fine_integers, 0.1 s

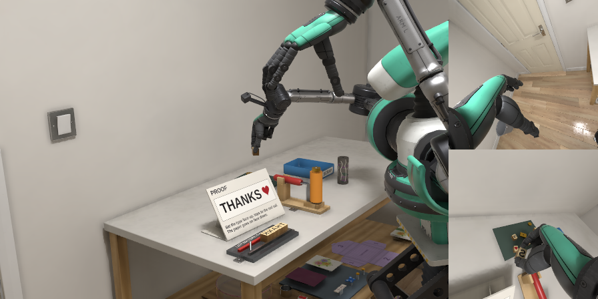R 454 -461 202, 25 3 -97, 17 -99 1, 11, tips 16 28 124, 16 64 125, 7 45 62, -10 43 56, -22 42 51. L 378 356 511, 1 0 -100, -100 0 -1, 96, tips 15 12 123, 21 -106 124, 4 -106 125, -13 -107 122, -28 -104 102. Base. Camera 479 1275 652, 4 -97 -25, -100 -3 -4
45417,-46058,20163,-30956,-2646,-3928,1088,1590,2850,12443,1628,6393,12535,662,4483,6241,-1029,4289,5589,-2207,4185,5051,37846,35590,51065,-22154,22187,-44,9600,1511,1201,12309,2107,-10567,12423,399,-10621,12530,-1252,-10690,12154,-2812,-10440,10220,0,0,0

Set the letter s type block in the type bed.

46417,-39435,21831,-29999,-6290,-3822,0,1801,4523,11990,1809,4826,11981,661,4503,6310,-1064,4236,5574,-2167,4186,5040,37858,35599,51059,-22157,22189,-54,9600,1511,1200,12308,2107,-10566,12423,399,-10620,12530,-1251,-10690,12154,-2812,-10439,10220,1,4,0
